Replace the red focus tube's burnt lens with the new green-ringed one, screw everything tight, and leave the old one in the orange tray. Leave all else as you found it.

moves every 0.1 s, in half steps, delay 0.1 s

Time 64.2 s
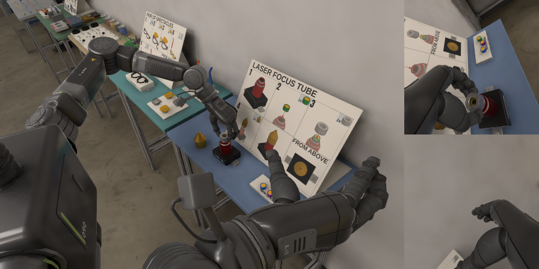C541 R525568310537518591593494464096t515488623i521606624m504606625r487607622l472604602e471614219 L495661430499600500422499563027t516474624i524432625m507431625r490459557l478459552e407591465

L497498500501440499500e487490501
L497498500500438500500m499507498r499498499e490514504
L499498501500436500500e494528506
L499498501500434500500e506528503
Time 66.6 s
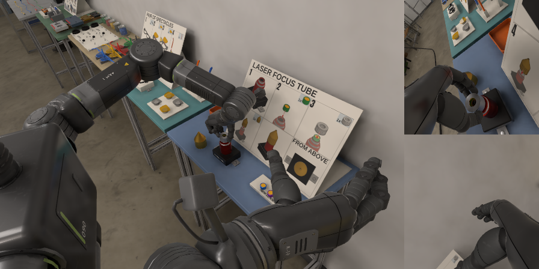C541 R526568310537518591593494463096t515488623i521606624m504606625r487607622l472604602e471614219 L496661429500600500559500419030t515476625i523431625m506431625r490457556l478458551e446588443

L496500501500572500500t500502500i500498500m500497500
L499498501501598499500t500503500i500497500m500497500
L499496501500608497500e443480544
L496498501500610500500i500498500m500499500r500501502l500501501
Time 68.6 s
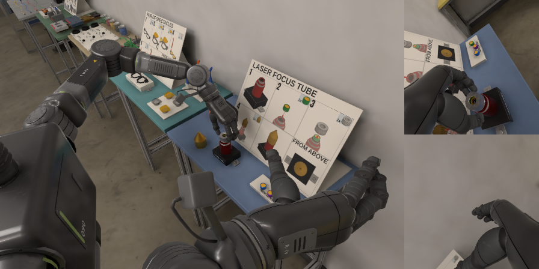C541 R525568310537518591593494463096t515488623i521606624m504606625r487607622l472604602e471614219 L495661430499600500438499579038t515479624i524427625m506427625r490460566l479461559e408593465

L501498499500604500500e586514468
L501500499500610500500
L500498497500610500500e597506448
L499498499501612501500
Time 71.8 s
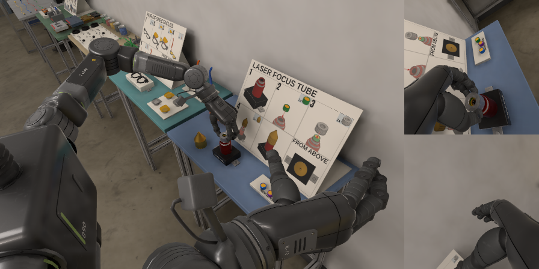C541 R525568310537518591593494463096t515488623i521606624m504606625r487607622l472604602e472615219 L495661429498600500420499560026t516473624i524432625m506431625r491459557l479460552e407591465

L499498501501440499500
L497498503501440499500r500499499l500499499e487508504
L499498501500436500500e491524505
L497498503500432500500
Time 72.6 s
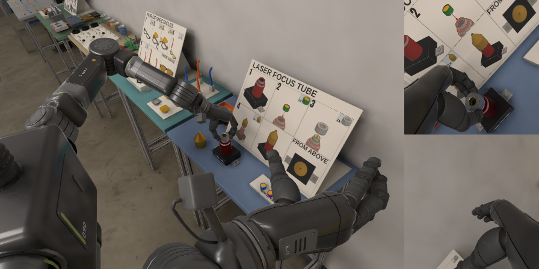C541 R525568310537518591593494463096t515488623i521606624m504606625r487607622l472604602e472615219 L495661429500600499404499471026t516473624i524432625m506432625r490458556l478458551e407591465

L499498501501390499500e594494462
L499496501501388499500
L497498503501390501500e593500450
L497498503500388503500t499486497i499506499
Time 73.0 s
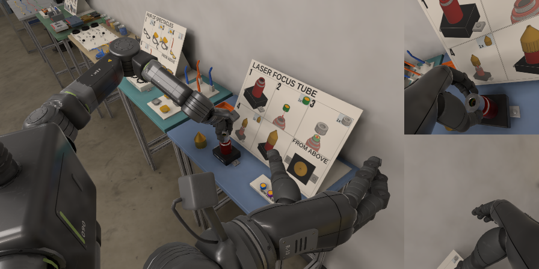C541 R526568310537517591593494463096t515488623i521606624m504606625r487607622l472604602e471614219 L495660429501600499463500407026t515474624i524433625m506432625r490457556l478458551e426591458

L499494501500388503500e570502449
Re497496497 L497494500500388503500e565476443
Re500498500 L497494500501392501500e555464445
L497494500501426499500e530476465
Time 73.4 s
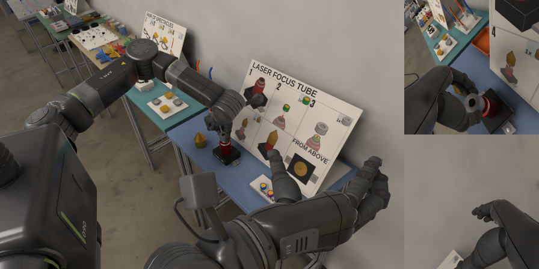C541 R526568310537518591593494463096t515488623i521606624m504606625r487607622l472604602e471614219 L495660429500600500544500410026t514474624i524434625m506432625r490457556l478458551e442590447

L499494501500470500500
hold
hold
L497494500500512500500
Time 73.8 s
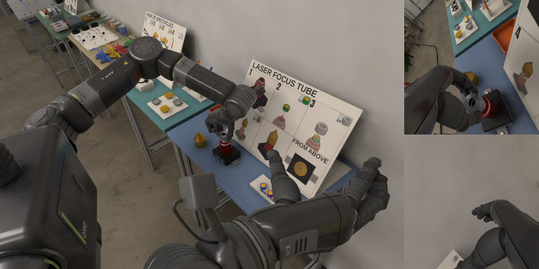C541 R526568310537518591593494463096t515488623i521606624m504606625r487607622l472604602e472615219 L495659430500600500564500423026t514474624i524434625m506432625r490457556l478458551e446587442

L497488500500524500500
L497478500499544499500
L499470499499564499500t502486496
L499470490501580499500e466466522
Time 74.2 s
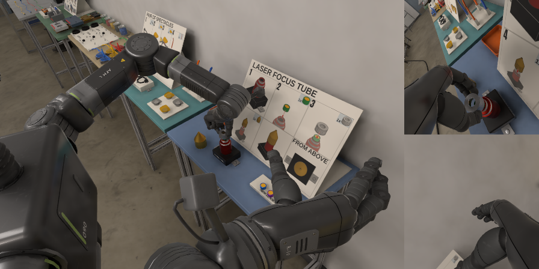C541 R526568310537518591593494463096t515488623i521606624m504606625r487607622l472604602e471615219 L496656429501600500543499410026t514474624i524434625m506432625r490457556l478458551e444585444

L499476479501590499500e463468522
L501488463500594500500e466480522
L502500453500596500500e468492522
L504508446500594500500e471500522
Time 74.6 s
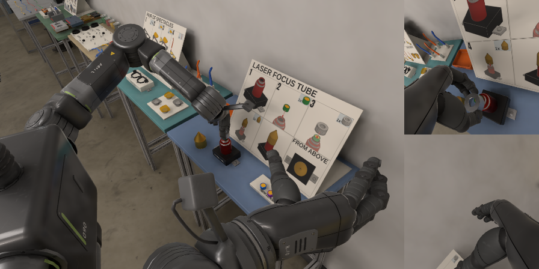C541 R525568310537518591593494463096t515488623i521606624m504606625r487607622l472604602e472615219 L496653423500600500477500403026t514474624i524433625m506432625r490457556l478458551e436579449

L503512442500594500500e471504522
L501512441499594499500e468508525
L501514443499596499500e467510523
L502522451499594499500e468514522
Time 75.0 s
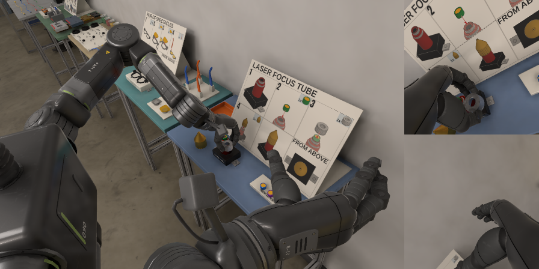C541 R526568310537518591593494463096t515488623i521606624m504606625r487607622l472604602e472615219 L497655411500600500419500442026t514474624i524433625m506432625r490457556l478458551e430579453

L501534460499594501500e470522523
L501548475497596500500e467540526
L502562487497592500500e478544521
L500560497497576500500e496526507
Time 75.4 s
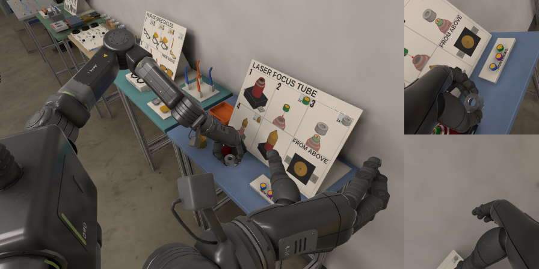C541 R525568310537518591593494463096t515488623i521606624m504606625r487607622l472604602e472615219 L497665403499600500400499509026t514474624i524433625m506432625r490457556l478458551e424584458

L501548501497562497500e507496496
L499548501499552499500e523496486
L503540503499544499500e516512493
L503538503499540499500e508540503
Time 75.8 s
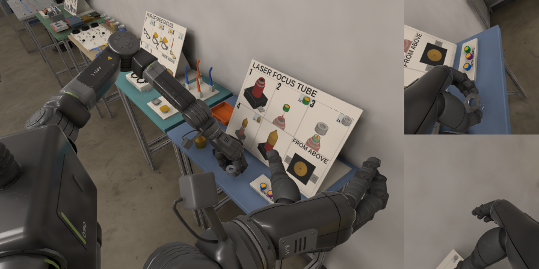C541 R525568310537518591593494463096t515488623i521606624m504606625r487607622l472604602e472615219 L498675402499600500415499553026t514474624i524433625m506432625r490457556l478458551e425586458

L497534503500528500500e498550507
L499516501e499530504
L496512501e497520503
L497504500e497516503
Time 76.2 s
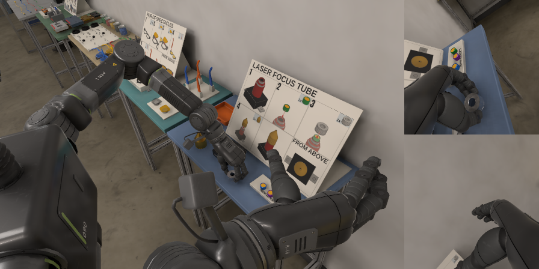C541 R526568310537518591593494463096t515488623i521606624m504606625r487607622l472604602e472615219 L498682403499600500425500566026t514474624i524433625m506432625r490457556l478458551e426593458

hold
hold
hold
hold
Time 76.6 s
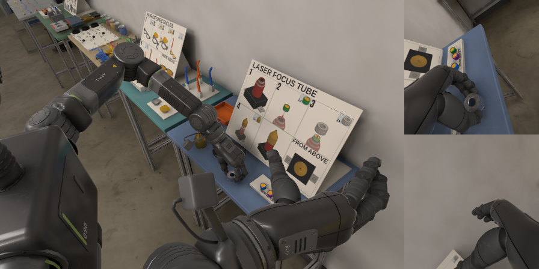C541 R525568310537518591593494463096t515488623i521606624m504606625r487607622l472604602e472615219 L498682403499600500425500566026t514474624i524433625m506432625r490457556l478458551e426595459

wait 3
L499498499
hold
hold
Lt502488498i500505499m500506499
Lt501495499i500502499m500502499
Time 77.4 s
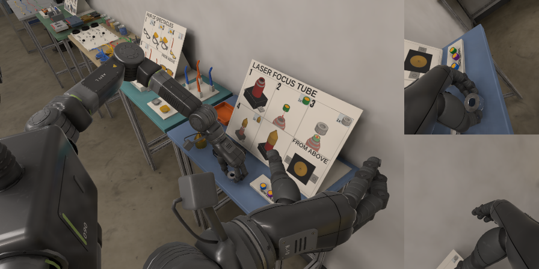C541 R525568310537518591593494463096t515488623i521606624m504606625r487607622l472604602e472615219 L498682403499600500425500566026t514474624i524433625m506432625r490457556l478458551e426595459

Lt500501500i500499500m500500499
Lm500499500
Lt500502500i499498500m500498500
Lt500502500i500498500m500498500
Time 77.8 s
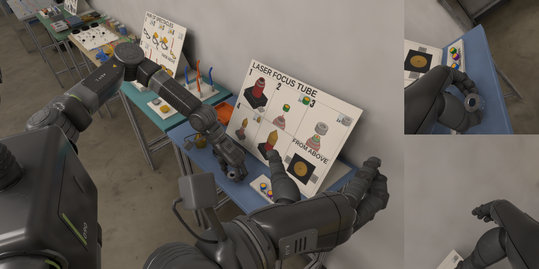C541 R525568310537518591593494463096t515488623i521606624m504606625r487607622l472604602e472615219 L498682402499600500425500566029t515476624i524432625m506431625r490457556l478458551e426595459

Lt500504500i500495500m500495500
Lt500506500i500493500m500494500r500500503l500501501
Lr500501504l501502505
Lr500502507l500502504
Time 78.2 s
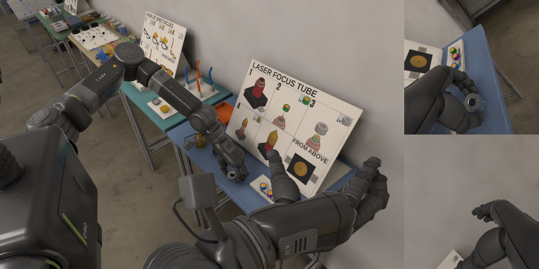C541 R526568310537518591593494463096t515488623i521606624m504606625r487607622l472604602e472615219 L498682403499600500425500566038t514479624i524427625m506426625r490457557l478458551e426595459

Ll501502506
Lr500500503l500501504
L500496500r500500502l500500504
L500490500r500500502l500500502
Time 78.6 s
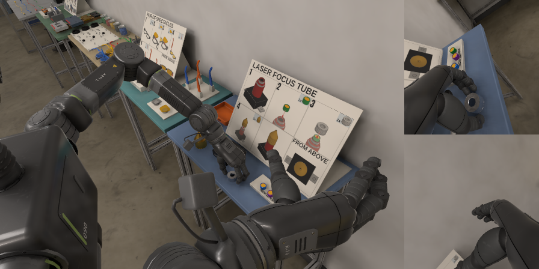C541 R525568310537518591593494463096t515488623i521606624m504606625r487607622l472604602e472615219 L498682403499600500425500566043t514482624i524424625m506424625r490459563l479461558e426595459

L499482501
L497466500r500501501
L497446500r500501501
L499422501
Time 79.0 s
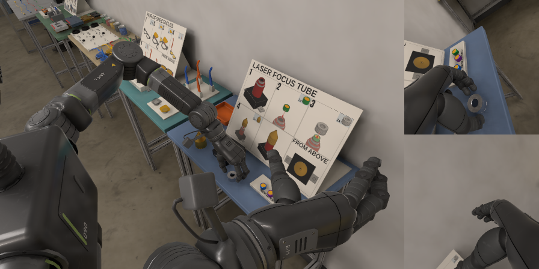C541 R526568310537518591593494463096t515488623i521606624m504606625r487607622l472604602e472615219 L498678403499600500424500566044t514482624i524424625m506424625r490459565l478461560e425594459

L497408503e476462507
L497412514500490500500
L496424534500476500500
L492448561499456501500
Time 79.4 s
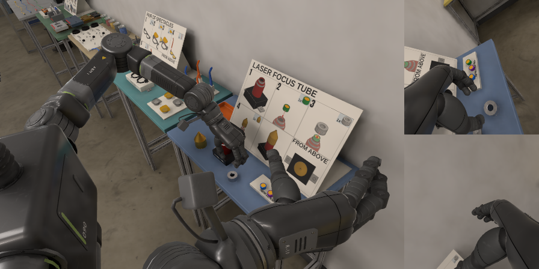C541 R525568310537517591593494463096t515488623i521606624m504606625r487607622l472604602e472615219 L498661404500600500423500563044t514482624i524424625m506424625r490460566l478461560e419587461

L491466583500440500500e437502521
L488482589500438500500
L491490583500440500500
L495494561501454501500
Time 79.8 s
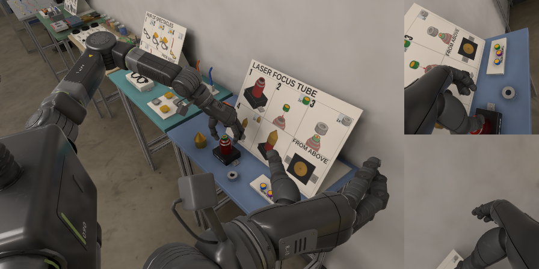C541 R525568310537518591593494464096t515488623i521606624m504606625r487607622l472604602e472615219 L496653420500600499404500529044t514483624i524424625m506424625r490460566l479461560e406586465

L496496540501472501500
L498498518501486501500
L500498506
hold
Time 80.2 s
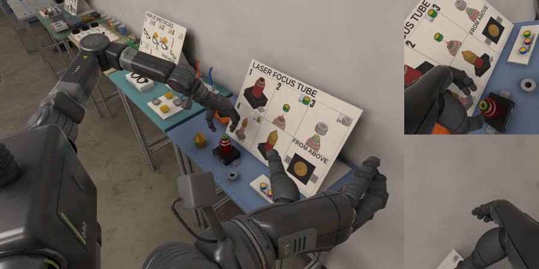C541 R525568310537518591593494463096t515488623i521606624m504606625r487607622l472604602e472615219 L495652430500600499400500505044t514482624i524424625m506424625r490460566l479461560e402587466

hold
L499504499t501498500i500502500m500501500
L499512499t501495500i500505500m500505500
L499520499
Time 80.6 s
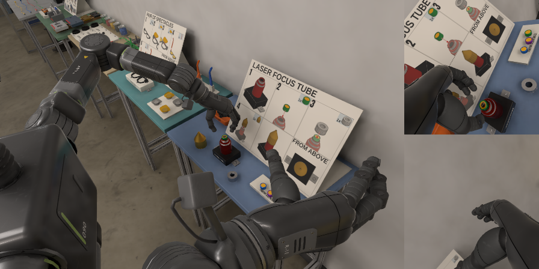C541 R525568310537518591593494463096t515488623i521606624m504606625r487607622l472604602e472615219 L495653430499600500400499505042t515482624i524425625m506424625r490460566l479461560e402587466

L500526500t500496500i500505500m500505500
L499528499500500497500t500496500i500505500m500505500
L499528499
L499518499t499500500i500501500m500501500
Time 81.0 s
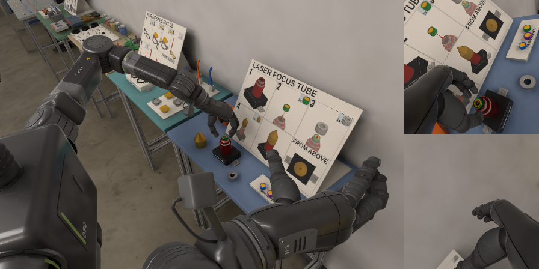C541 R525568310537518591593494463096t515488623i521606624m504606625r487607622l472604602e472615219 L495659429500600500400500505030t515476624i524431625m506431625r490460566l479461560e403589466

L499510501t500495499i500503499m500502499r500500499l500500499
Lt500499500i500501500m500501500r499500500l501500500
Lt500497500i500502500m500502500
Lt501493498i499503499m500504499r500500498l500500498
Lt500500501i500499500m500499500r500500501l500500501
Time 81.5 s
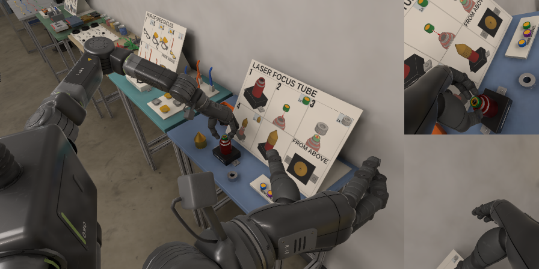C541 R525568310537518591593494463096t515488623i521606624m504606625r487607622l472604602e472615219 L495661430500600500400500505025t515474624i524434625m506433625r490460566l479461559e403590466

Lt500500501i500501501m500501501r500500501l500500501
Lt499499501i501502501m500503501
Lt500495500i500504500
Lt500494500i500506500m500505500
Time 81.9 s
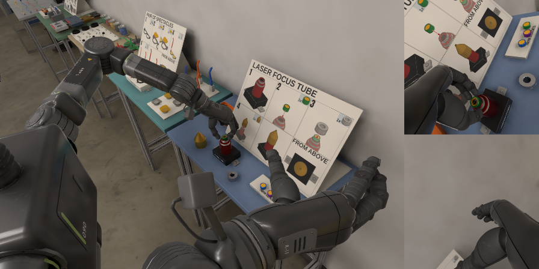C541 R525568310537518591593494463096t515488623i521606624m504606625r487607622l472604602e472615219 L495661430500600500400500505021t515472625i524435626m506435625r490460566l479461560e403590466

Lt500495500i500506500m500505500
L499498499t500499499i500501499m500501499
Lt501494498i499502499m500503498r500500499l500500499
Lt502490496i499504498m500505497r500500497l501500497
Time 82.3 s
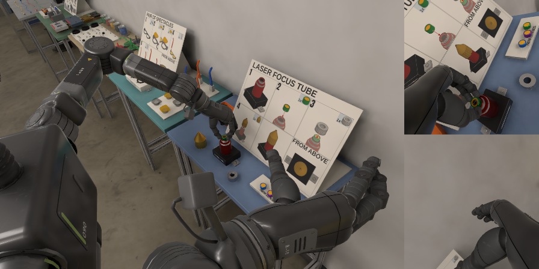C541 R525568310537518591593494463096t515488623i521606624m504606625r487607622l472604602e472615219 L495661430500600500400500505015t515468625i524439626m506438626r490460566l479461560e403590466

Lt502489496
L499494499t501490497i499507498m500507497r500500497l501499497
L499486499t501491498r500500497l501499497
L496478504t501492498
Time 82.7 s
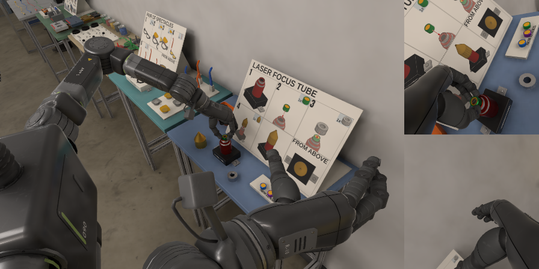C541 R525568310537518591593494463096t515488623i521606624m504606625r487607622l472604602e472615219 L495661430500600500400500505013t515466623i524438626m506438626r490460563l479461557e403590466

L493474513501498501500t501491497m499505498r500500497l500500498e487488501
L484476529501496501500t502490497r500499497l500500498e473492504
L475482552500496500500
L465492573500494500500m500504499r500499497l500499498
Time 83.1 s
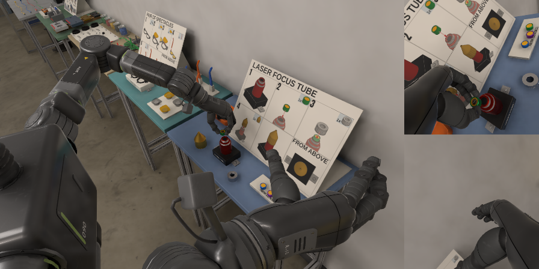C541 R525568310537518591593494463096t515488623i521606624m504606625r487607622l472604602e472615219 L493656433500600500400500503012t515466624i524439625m506440625r490460560l479460554e400589466

L459498587500492500500
L454504591500490500500
L454506594500490500500r500499499l500499499
L464508593500492500500
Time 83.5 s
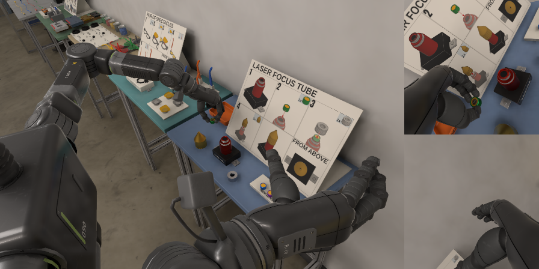C541 R525568310537518591593494464096t515488623i521606624m504606625r487607622l472604602e472615219 L486655448500600500400500499012t515466624i524439625m506440625r490459557l478459552e385594468

L478512587500492500500
L504518579r500499499
L528526573501496501500
L552534566
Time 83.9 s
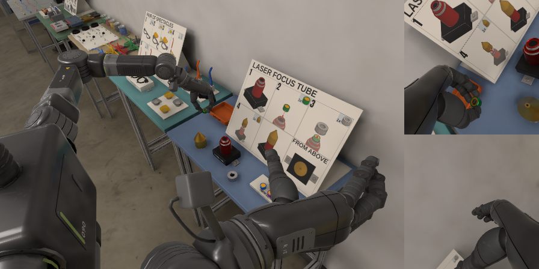C541 R525568310537518591593494463096t515488623i521606624m504606625r487607622l472604602e472615219 L480659469500600499400500492012t515466624i524439625m506440625r490458556l478458551e379597467

L565538562
L567534555
L556528546
L539520532
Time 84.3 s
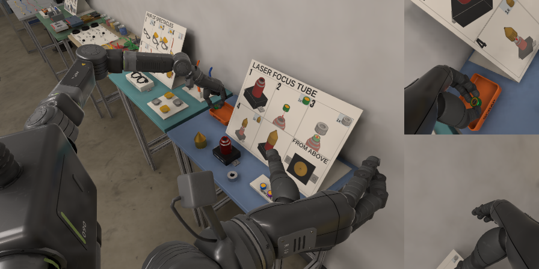C541 R525568310537518591593494463096t515488623i521606624m504606625r487607622l472604602e472615219 L492667483499600499400499491012t515466624i524439625m506440625r490457556l478458551e395596467

L524512519
L510502507
hold
hold
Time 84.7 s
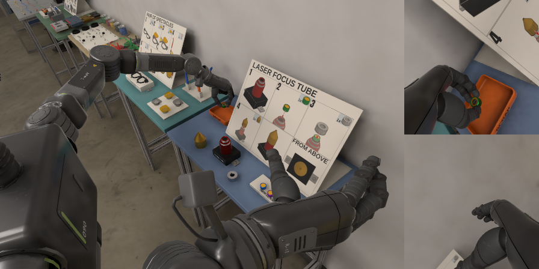C541 R525568310537518591593494463096t515488623i521606624m504606625r487607622l472604602e472615219 L498670489499600500400499491012t515466624i524439625m506440625r490457556l478458551e404598466

L499498499
hold
L500504497
L500512497
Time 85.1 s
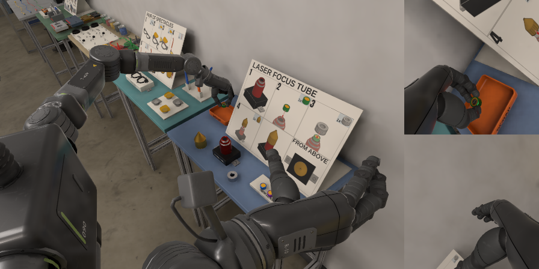C541 R525568310537518591593494463096t515488623i521606624m504606625r487607622l472604602e472615219 L498670489500600500400500491012t515466624i524439625m506440625r490457556l478458551e404598466

L499524499
L497532497
L499534496500500497500e510508499
L500532497
